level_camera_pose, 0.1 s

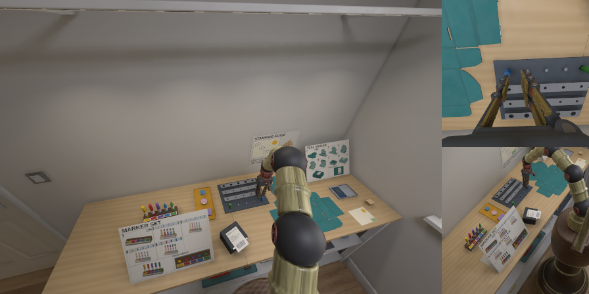R 276 933 685, -1 100 0, -97 -1 -24, 28. Base. Camera 1018, 0 60 80, 100 0 0
R569733421499600500403499476028 B500500500

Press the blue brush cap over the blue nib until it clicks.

R574734422499600501403500477028
